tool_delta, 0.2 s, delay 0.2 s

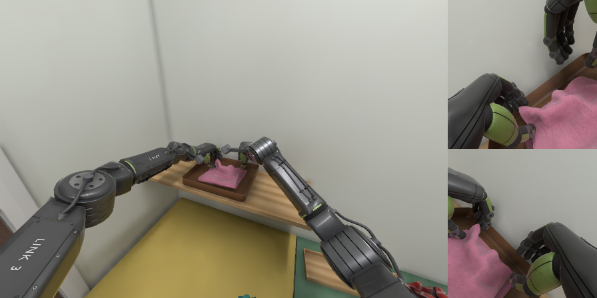R 74 350 609, -11 91 39, 0 -39 92, 31, tips 15 24 124, 21 69 125, 4 69 125, -13 69 122, -28 72 109. L -34 381 664, 39 85 35, -52 52 -68, 30, tips 15 -24 125, 21 -70 126, 4 -69 126, -12 -70 121, -28 -72 109. Base. Head 5 25. Camera 737, 0 43 90, 100 0 0

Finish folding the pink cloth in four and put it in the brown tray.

R500497484497500499501t500500500i500501500m500500500r501499499l500500500 L496494503509499500499t500500500i500500500m500500500r500500500l500500500 B500500500 E500501
